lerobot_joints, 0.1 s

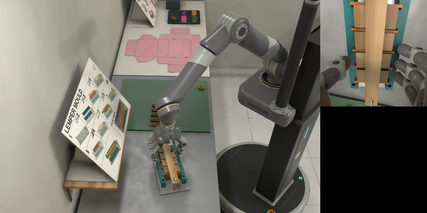R joints -69 43 10 89 -25 56 12, 211 591 79, 1 0 -100, 57 82 0, 81, tips 0 -53 176, 30 51 178, 0 51 178, -30 52 178. Torso joints 709. Base. Camera -472 1307 1269, 52 -52 -68, -72 -70 -2
{"j1.pos": -68.6, "j2.pos": 43.4, "j3.pos": 10.3, "j4.pos": 89.4, "j5.pos": -25.0, "j6.pos": 56.2, "j7.pos": 12.4, "grip.pos": 53, "thumb_x.pos": 0.0, "thumb_y.pos": -53.5, "thumb_z.pos": 175.8, "index_x.pos": 30.3, "index_y.pos": 51.3, "index_z.pos": 178.0, "middle_x.pos": 0.0, "middle_y.pos": 51.1, "middle_z.pos": 178.2, "ring_x.pos": -30.3, "ring_y.pos": 51.5, "ring_z.pos": 178.3, "t1.pos": 709.5, "forward.pos": 0.0, "left.pos": 0.0, "turn_left.pos": 0.0}

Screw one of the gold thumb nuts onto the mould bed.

{"j1.pos": -68.5, "j2.pos": 42.3, "j3.pos": 10.4, "j4.pos": 89.3, "j5.pos": -25.2, "j6.pos": 57.7, "j7.pos": 11.7, "grip.pos": 54, "thumb_x.pos": 0.0, "thumb_y.pos": -53.5, "thumb_z.pos": 175.9, "index_x.pos": 30.3, "index_y.pos": 51.7, "index_z.pos": 178.0, "middle_x.pos": 0.0, "middle_y.pos": 51.7, "middle_z.pos": 178.2, "ring_x.pos": -30.3, "ring_y.pos": 51.9, "ring_z.pos": 178.3, "t1.pos": 709.5, "forward.pos": 0.1, "left.pos": 0.0, "turn_left.pos": 0.0}
